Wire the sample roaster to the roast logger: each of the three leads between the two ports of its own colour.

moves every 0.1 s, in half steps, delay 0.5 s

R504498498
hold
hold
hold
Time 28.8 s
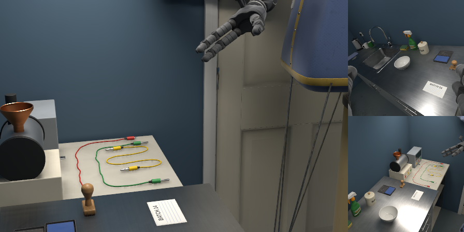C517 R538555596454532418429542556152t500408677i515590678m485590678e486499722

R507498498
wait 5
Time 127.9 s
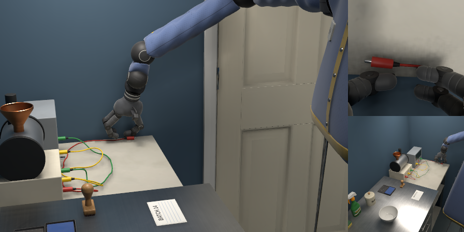C517 R448671734470592524410480462025t500475658i515523660m485523660e566531722

R508496470
R510496471
R510496471e490496496
R509496468e490496496
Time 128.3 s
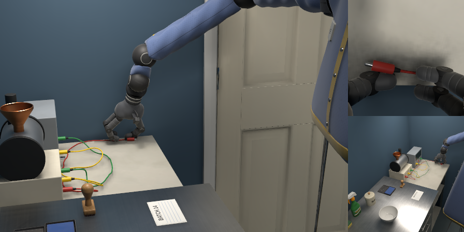C517 R449671729469592525410480462025t500475658i515523660m485523660e567532722

R507496468
R508498470
R507492471
R507478480
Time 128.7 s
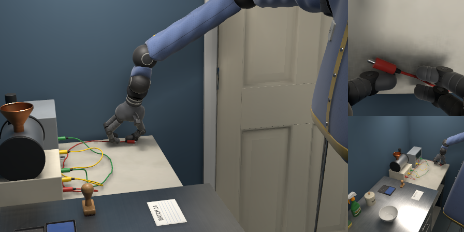C517 R450671724469592525410480462025t500475658i515523660m485523660e567532722

R506462490501496499500
R507458495505476491500
R505464497510452482500
R504472496517430475500
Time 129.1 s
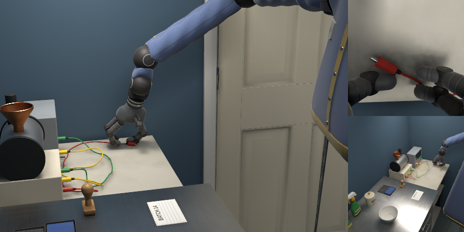C517 R451671718469592525410480462025t500475658i515523660m485523660e566531722

R504478496521416470500e480482495
R503480497521410470500e477482493
R504480498520410472500e475482492
R505482497517408472500
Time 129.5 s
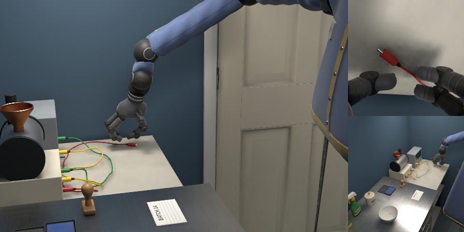C517 R453665716470592524414485451025t500475658i515523660m485523660e569530723

R505484497517408472500
R504484498515406474500
R504486496513406474500e471484490
R505486497511406472500e468482488
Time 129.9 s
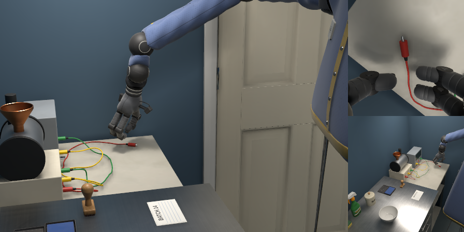C517 R453661715475595521450506414025t500475658i515523660m485523660e566526723

R503482497510406474500e467480486
R505486497507406474500e467486486
R505484497504406474500e465484485
R505486497500404473500e458484481
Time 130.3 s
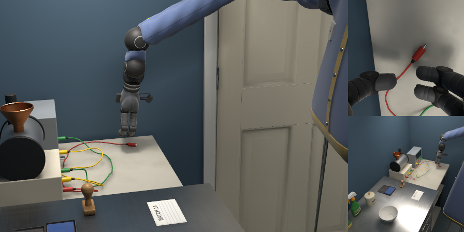C517 R454659715482597517526522406025t500475658i515523660m485523660e564523722

R505486497497404476500e455480479
R504486498494404476500
R506484500492404476500
R507484498489406479500
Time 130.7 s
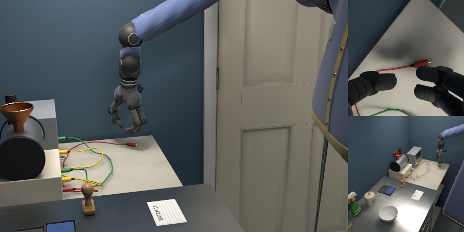C517 R455656714489599513583516447025t500475658i515523660m485523660e558518719

R507484498486406480500
R510486501485408481500e447480469
R508486500482410484500
R509492505482418487500e458508476
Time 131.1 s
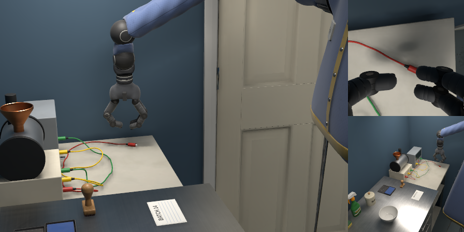C517 R456654714500600507599499513025t500475658i515523660m485523660e551514716

R505498510482428490500e465534482
R503504508485444492500e474544487
R500504506488460495500e477540487
R501502501494478498500
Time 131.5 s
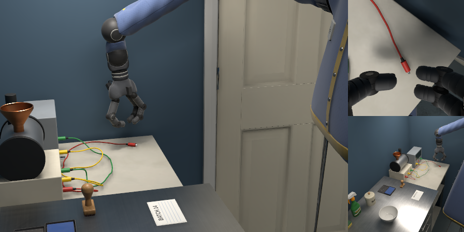C517 R457652714510599501574492567025t500475658i515523660m485523660e543509711

hold
hold
hold
R504510496500504500500
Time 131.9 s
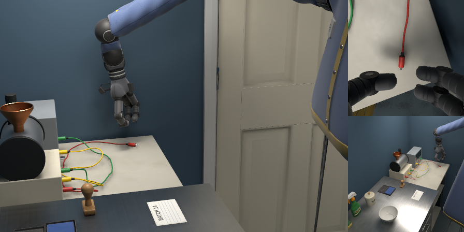C517 R458652716519598496526499597025t500475658i515523660m485523660e538512708

R502526494500506500500
R502548491501512501500
R502560489501518501500
R505564488501516501500
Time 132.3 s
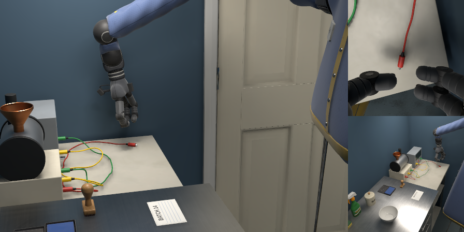C517 R458652716520598496520500598025t500475658i515523660m485523660e537514708

R505558491500512500500
R502544494
R504528496
R503512497500500503500
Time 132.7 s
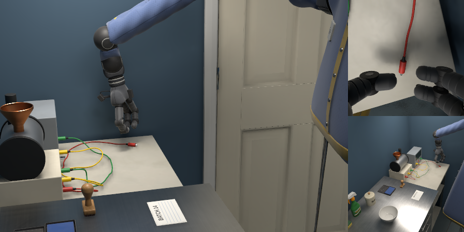C517 R458658715520598495524500597025t500475658i515523660m485523660e536518707

hold
Ri500500502
Ri500501503
Rt500504500i500498502m500496500
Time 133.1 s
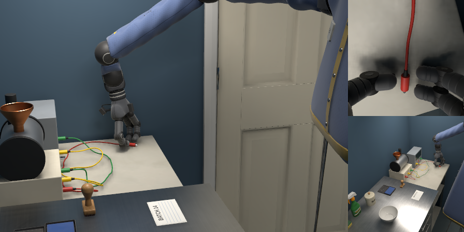C517 R458672714520598493533500594025t500475658i515523660m485523660e533525705

R503496497t500505500i500497502m500495500
R503494497m500495500
Rt500503500i500497501m500495500
Rt500503500i500496501m500495500
R501496496t500503500i500496501m500495500
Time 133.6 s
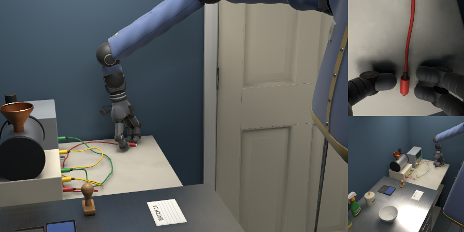C517 R458673714519598494533500594025t500475658i515523658m485523660e533526706

Rt500503500i500496501m500495500
Rt500504500i500496501m500495500
Ri500496501m500495500
Rt500498500i500496501m500500499
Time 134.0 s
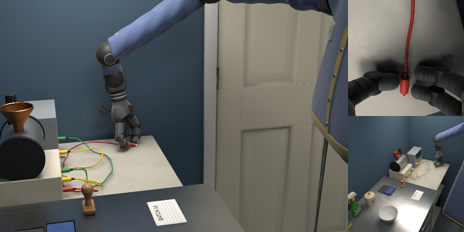C517 R458672714519598494533500594016t500480658i515520659m485518660e534526706

Ri500495500m500500499
Ri500495500
Ri500495500
Rt500502500i500500501m500499500
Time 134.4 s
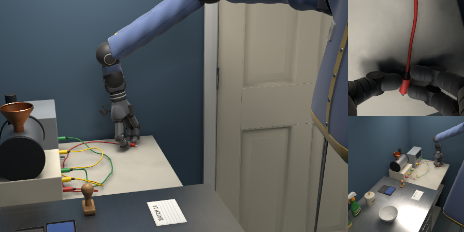C517 R458672714519598493533500594008t500483659i515515659m485512660e533526706

Rt500506498i500499499m500497499
Ri500498498m500496498
Rt500506497m500495498
R503496500i500496498
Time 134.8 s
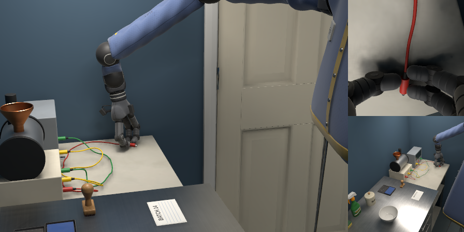C517 R458672714519598493533500594007t500482659i515510660m485512660e533526706

Rt500506497
R501488499t500507497m500494497
R503478497501502501500i500495498
R495462493503510503500t500508496m500493496
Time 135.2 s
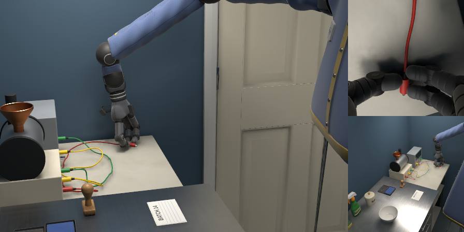C517 R458672714519598493533500594005t500483659i515509660m485512660e533526706

R489448488507522507500i500494497m500492496
R476444479517542517500
R468450469523562528500t500509495i500493496
R463462467525574541500e569496537
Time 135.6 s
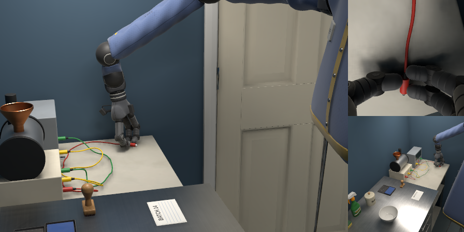C517 R458672714519598493533500594005t500484659i515509660m485512661e533526706

R458472466523578550500t500510494i500492496m500490495e563506535
R458482466516580554500t500511494e560518529
R458490466506580556500e546526520
R457492467495582554500t500512493i500491495m500489494e531524514
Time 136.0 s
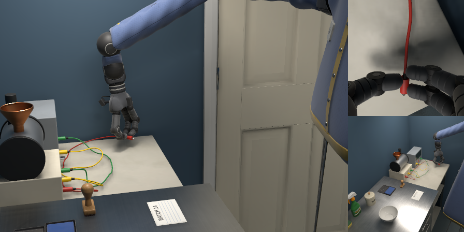C517 R455663712512599497548497588004t500484659i515509660m485512661e540522710

R456496466484582548500e507528501
R454498467472584537500t500513493m500488494e485524492
R452500470462584525500t500513492i500490494
R449500470454582513500
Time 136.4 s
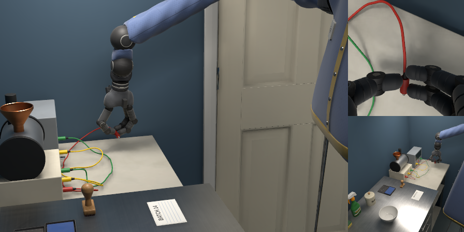C517 R446657706482597514587509549004t500484659i515508660m485512661e554522717

R447500472449582500500t500514491i500489494m500487493
R445502472449580492500
R443506474451578486500t500515491m500486492
R443508474459572485500e416530447
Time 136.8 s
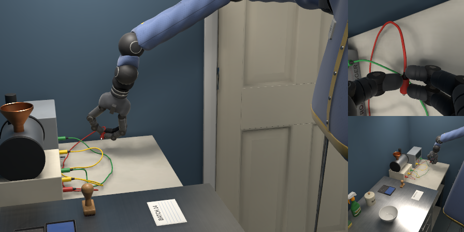C517 R437656700464590523593538498004t500484659i515508660m485512661e556526718

R445510475468562488500t500516490i500488493m500485492e418530445
R455512479481544491500e436524451
R467510486491526498500t500517489i500487493m500484491
R483502493497514500500
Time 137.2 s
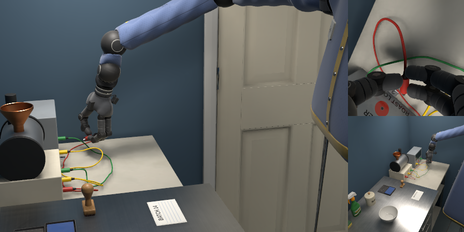C517 R424657694471595510564527428004t500484659i515508660m485512661e545531713

Ri500488493m500485491
Rt500517490
hold
hold
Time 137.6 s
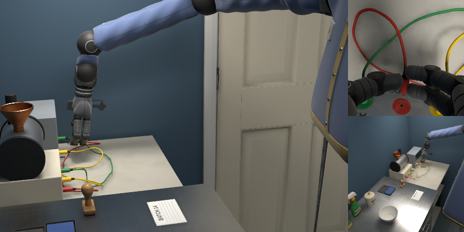C517 R413661689482598496528502404003t500484659i515508660m485512661e530536703

R498496496
R494496495
R494496495
R494496495
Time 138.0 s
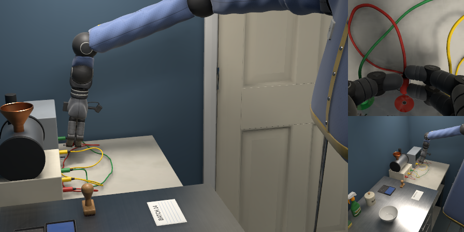C517 R410661688481598496522500402003t500484660i515508660m485512661e528537701

R494496495
R494496495
R494496495
R494496495
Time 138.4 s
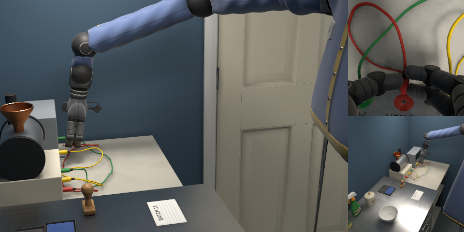C517 R409661688481598496522500402003t500484660i515508660m485512661e527537700

R493496496
R494496498
R494494498
R493494496500500500500t500519488i500486492m500483491
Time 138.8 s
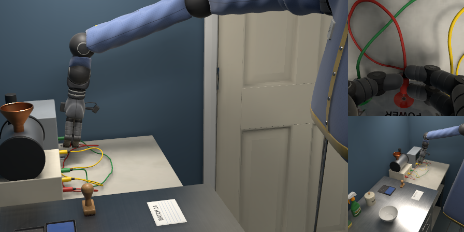C517 R408661687481598496522500402003t500484660i515508660m485512661e526537699

Rt500520486i500485490m500481489
Rt500522485i500483489m500480488
R501496499
hold
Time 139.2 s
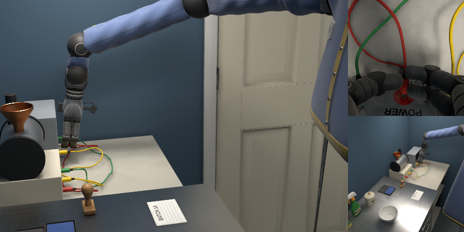C517 R406661687482598496522500402003t500484660i515508660m485512661e524537698

Rt500522484m500479487
hold
hold
hold
R496498496
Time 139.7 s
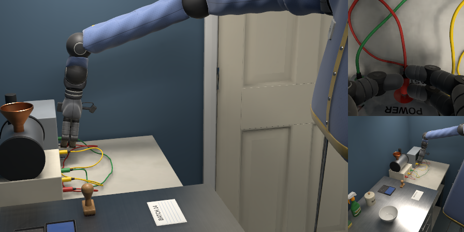C517 R405661687482598496522500403003t500485660i515508661m485513662e524537697

R490498494
R484496491
R481498491
R478498491
R480498493501500499500
R480498493
hold
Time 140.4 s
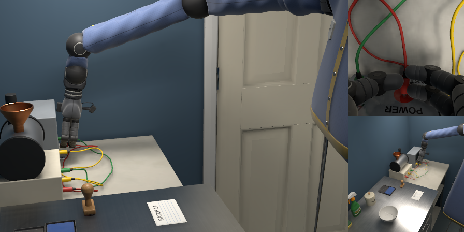C517 R405661687482598496522500403003t500485660i515508661m485513662e523538697

hold
R496498496
R507498498
R507498498
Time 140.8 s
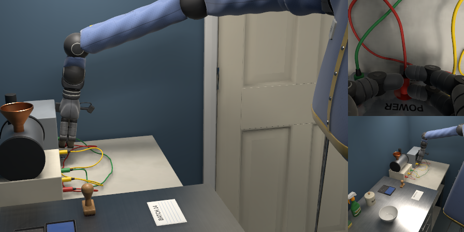C517 R404661686482598496522500402003t500485660i515508660m485513662e521538695

R504498496
hold
hold
R500498494t500519487i500486491m500483489
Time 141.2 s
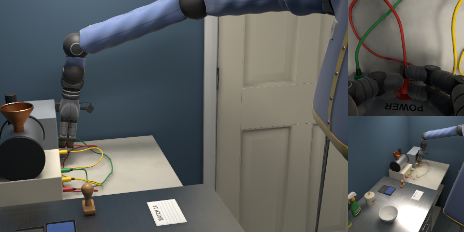C517 R404661686482598497522501403003t500485660i515508660m485513662e521538695

R500498494t500505494i500501497m500498495
Rt500488500i500514499m500514498
Rt500481500i500520500
Rt500479501i500524501m500518500
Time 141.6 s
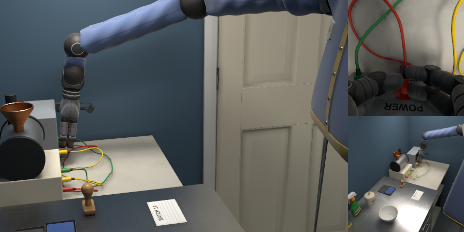C517 R404661686482598497522501403003t500485660i515508660m485512662e522538696

R503494497t500489500i500515501m500517500
Rt500497500i500507500m500515500
R504494498
R514484499t500501500
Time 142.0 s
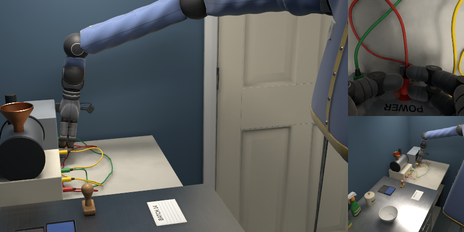C517 R404661686482598496522501403007t500483658i515511659m485514659e522538695

R527472500m500500501
R548460500m500495501
R566452498m500494501
R586448494503498500500m500495500
